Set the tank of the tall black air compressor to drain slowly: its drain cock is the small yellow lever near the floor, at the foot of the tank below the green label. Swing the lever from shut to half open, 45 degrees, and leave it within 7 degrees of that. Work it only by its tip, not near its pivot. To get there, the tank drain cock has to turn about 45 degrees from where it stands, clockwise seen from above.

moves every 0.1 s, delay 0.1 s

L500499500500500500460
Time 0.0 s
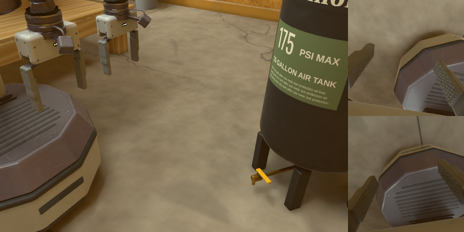C533 R441580393500600500443500418104e368527378 L464589453500600500443500418104e390523465

R501497498499500499500 L509496497501502498460
R503494495498500498500 L525492491502505494460
R506489491497500497500 L541488485503508491460
R508486488496500496500 L552485481504510489460
R510483486495501496500 L558482478505512487460
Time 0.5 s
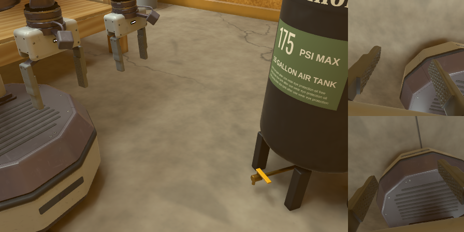C533 R443577390504600496443499418104e369526374 L478585448510599504436509424073e402525474

R510483485495501495500 L558482478505512487465
R510483485495500495500 L559481478504512487500
R510483485495500495500 L560481477504512487500
R510483486494500496500 L560480477504512487500
R510482486494500496500 L558481477504512487500
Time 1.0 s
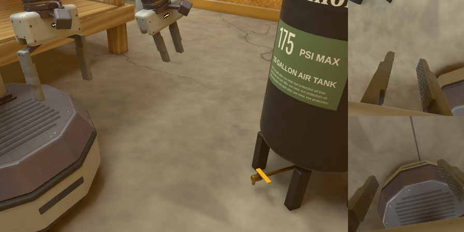C533 R449569383511599487442496418104e372525366 L508576437533594508427531439038e432523482

R510482485495500495500 L558480477504512487500
R510482485495501495500 L559480476504513486500
R510483485495501495500 L558479476504512486500
R510482486494500495500 L558479476504512487500
R510482485495500495500 L558479476504512487500
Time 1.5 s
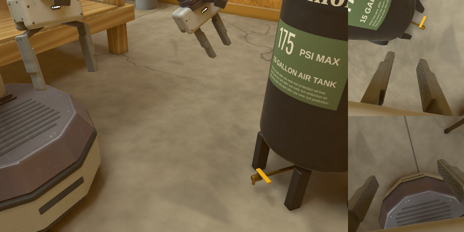C533 R454560375519596478441493419104e377523358 L536567425554584506425552458038e460514482

R510482485495500495500 L558479475504513487500
R509484487495500496500 L552481477504511488500
R507487490496500497500 L543483481503509490500
R504492493498501498500 L528488486502507493500
R501496497499500499500
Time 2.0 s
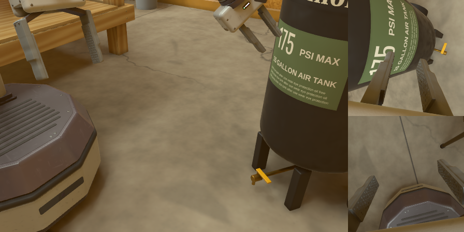C533 R458554370525593471441491420104e381521352 L560560416569573501430567474038e476503476

L502497497
hold
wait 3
R499499500 L498498499
hold
hold
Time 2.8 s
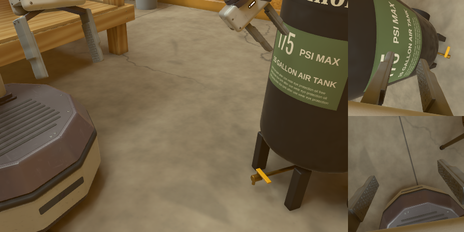C533 R458553370525592471441491420104e381521351 L561559415570572500430567475038e476503476

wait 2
R499501500 L499501500
R499505500e500506500 L499505500e500506498
R499511499e501512501 L499510500e500512498
R499515499e501518501 L499514500e501517499
R500519500e501521501 L499518499e501520499
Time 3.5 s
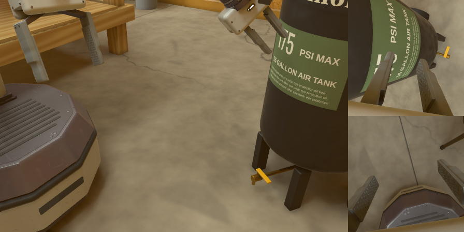C533 R458556369525592471441490420104e380524351 L560562415569572500430567475038e476507476

R499522501e501523500 L499522500e500523498
R499526500e500523500 L500526500e500524497
R499528499e499523500 L500528500e500524497
R499526500e499523500 L499525500e500523498
R500523500e500523501 L499521500e500523499
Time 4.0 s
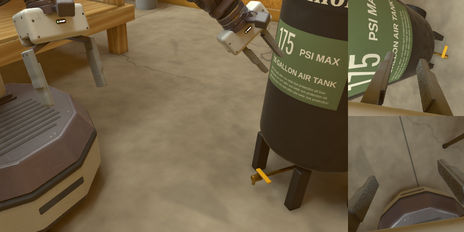C533 R458569369525592471441490420104e380536351 L561575415569572500430567475038e476518475

R500521500e501523501 L499520500e500522499
R499522500e500523501 L499521500e500523498
R499522500e500523500 L499521500e500523498
R499522500e500523500 L499522500e500523498
R500522500e501523501 L499521500e501523499
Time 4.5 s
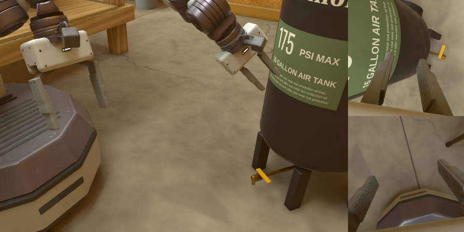C533 R458580369525592471441491420104e380547351 L560586415569572500430567475038e476530475

R500522500e500523501 L500522500e501523498
R499522500e500523501 L500521500e501523499
R499521500e500523501 L499520500e500523499
R499522500e500523500 L499521500e500523499
R500522500e501523500 L499521500e500523498
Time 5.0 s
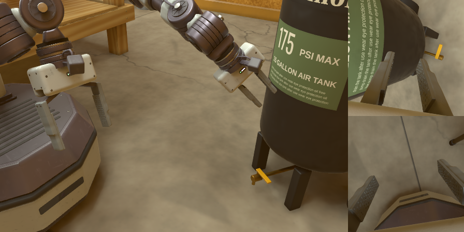C533 R458591369525592471441491420104e380558351 L560597415570572500430567475038e476541476

R500522500e501523500 L500521500e501523498
R500522500e500523501 L500521499e501523498
R499523500e500523501 L500522500e500523498
R499522500e500523501 L499522500e500523499
R499521500e500523501 L499521500e500523499
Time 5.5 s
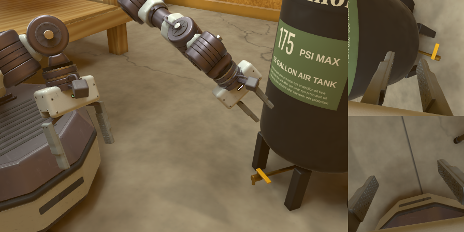C533 R458603370525592471441490420104e380569351 L560608415569572500430567475038e476552475

R500521500e500523501 L499521500e500523499
R500522500e500523500 L500521500e500522499
R500523500e500523500 L499522500e500523499
R499522500e500523500 L500522500e500523499
R499521500e500523501 L499521500e500523499
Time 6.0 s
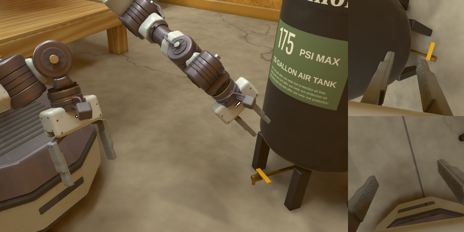C533 R458614370525592471441491420104e380581351 L560620415570572500430567475038e476563475

R500521500e500523501 L500520500e500522499
R500521500e500522501 L500520500e500522499
R500521500e500522500 L500520500e500522499
R499518500e501522500 L499517500e500522500
R499514500e502521501 L499513500e501520501
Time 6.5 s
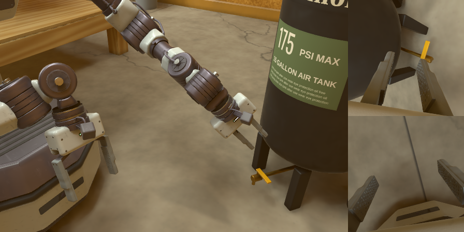C533 R458624370525592471441491420104e380591351 L560630415569572500430567475038e476574475

R500510500e501515501 L500509500e501515500
R500505500e501508501 L500505500
Re500502501
hold
hold
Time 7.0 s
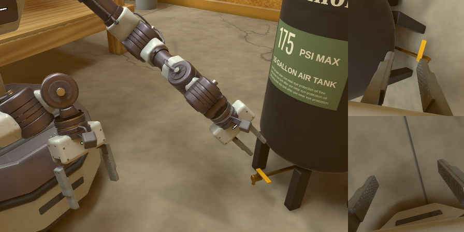C533 R458628370525592471441491420104e381595352 L560634415570572500430567475038e476578476

hold
R508494493497501498500
R517488485494502496500
R526482478492503494500
R528481476492503494500
R526481477492502494500
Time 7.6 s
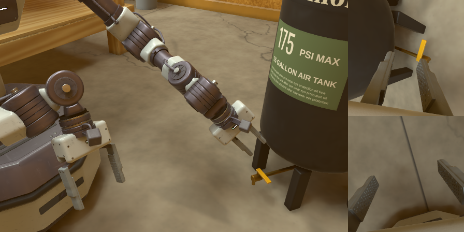C533 R465623364529588463438487423104e389591346 L560634415569572500430567475038e476578476

R520485482493502495500
R511491490
R504496496
hold
hold
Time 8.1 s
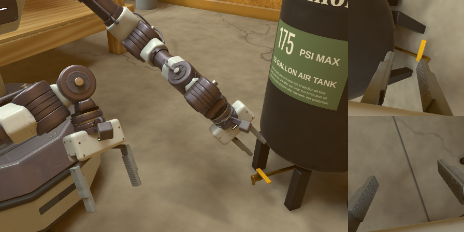C533 R472618357532583455435485425104e393587342 L560634415570572500430567475038e476578476

hold
R500504500e500504500 L500503500e500504499
R500512500e500512500 L500511500e500512499
R500521500e500520500 L500520500e500520498
R499527500e499524500 L500526500e500524498
R499527500e499524499 L500527500e500524498
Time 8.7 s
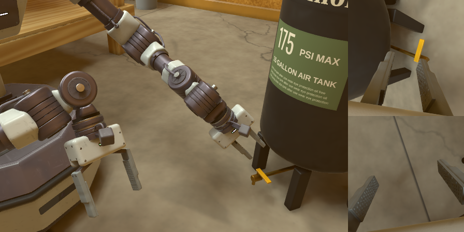C533 R472624357532584455435485425104e393594342 L560640415569572500430567475038e476584475

R499526500e499524500 L499526500e500524498
R500523500e500523500 L499523500e500523499
R500521500e500523501 L499520500e500523499
R500517500e501523501 L500516500e500522500
R500510500e501519502 L500510500e500518500
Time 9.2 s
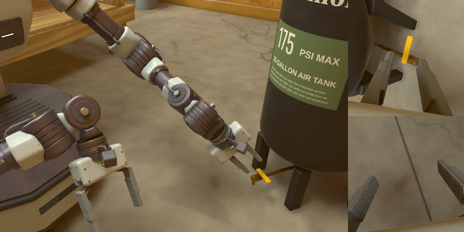C533 R472636357532583455435485425104e393605342 L560652415570572500430567475038e476596475

hold
L500499500
hold
hold
hold
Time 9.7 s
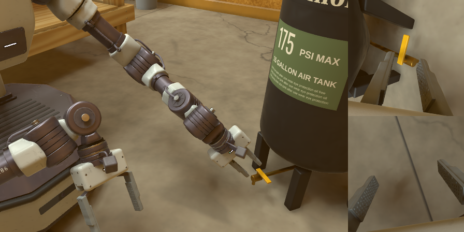C533 R472638357532584455435485425104e393607342 L560654415570572500430567475038e476598476

L507502496
L516507492
L523512491
L525515492
L523516494
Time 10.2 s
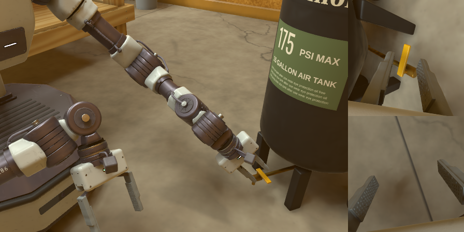C533 R472638357532584455435485425104e393607342 L568658412569572500430567475038e479597467

L520516496500500500492
L515513498
L511509500
hold
hold
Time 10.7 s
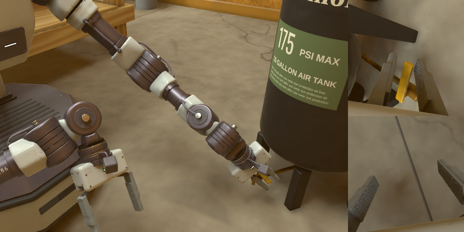C533 R472638357532584455435485425104e393607342 L575665411569572500430567475030e482594458

hold
L500499500500500500470
hold
hold
hold
hold
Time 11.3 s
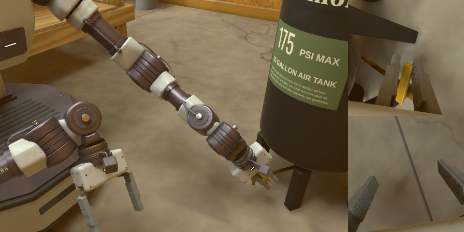C533 R472638357532584455435485425104e393607342 L575665411569572500430567475014e481594457

hold
hold
hold
L500496500500502499500
L498496498500507499500
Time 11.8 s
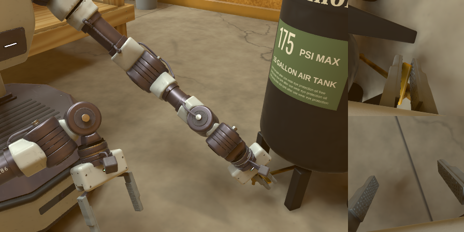C533 R472638357532584455435485425104e393607342 L575665411569572500430567475014e481594458

L496496497500512500500
L494496496500516500500
L493496496500518500500
L492496496500519500500
L491496496500520500500
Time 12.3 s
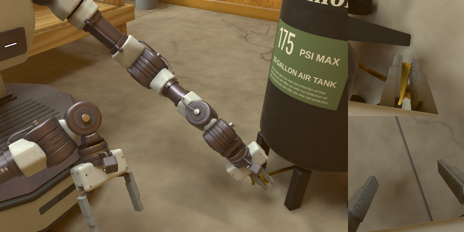C533 R472638357532584455435485425104e393607342 L572665409568572484427567491014e481595467

L490496497500520500500
L490497497501520500500
L490497498501519500500
L490497499501519500500
L490497500501519500500
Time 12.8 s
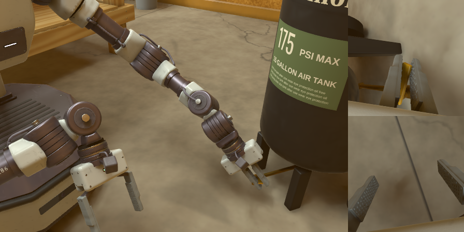C533 R472638357532583455435485425104e393607342 L568665407560572463428568515014e482592476

L491497500501517500500
L492497501501514500500
L494497501501510500500
hold
hold
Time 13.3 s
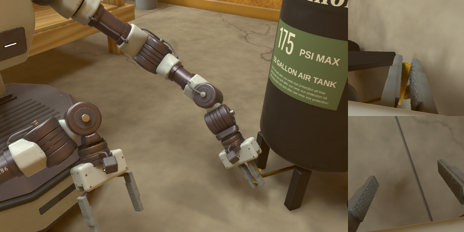C533 R472638357532584455435485425104e393607342 L564665407549571450433568531014e484589479

hold
L500497500500500500513
hold
hold
L499500501
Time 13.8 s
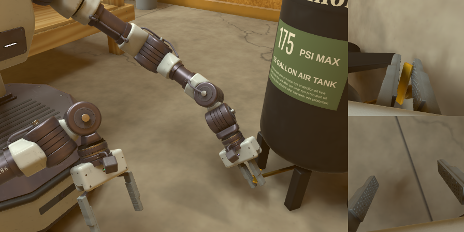C533 R472638357532583455435485425104e393607342 L565665407549571450434568531026e484589479

L497496503501500501540
L494491506501500500540
L489483511500500500540
L483476516500500500540
L479468521500500500540
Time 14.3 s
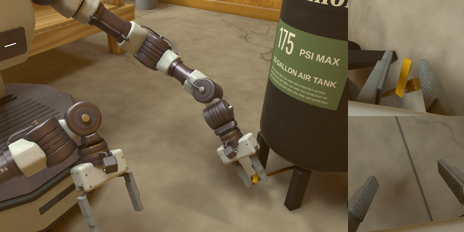C533 R472638357532583455435485425104e393607342 L562661410549572451433567532053e483587488

L476464523500500500540
L477466522500500500538
L480470519
L486479513
hold
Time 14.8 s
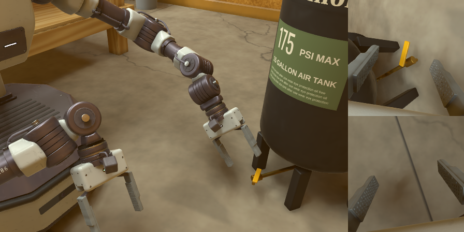C533 R472638357532583455435485425104e393607342 L551645420549572451433567532098e480579506

L498497501
hold
hold
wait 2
L501498501
hold
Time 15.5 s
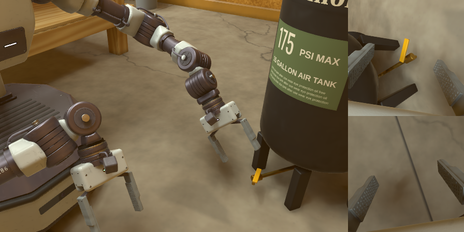C533 R472638357532584455435485425104e393607342 L550644421549572451433567532104e480578507

L501498501
hold
hold
hold
hold
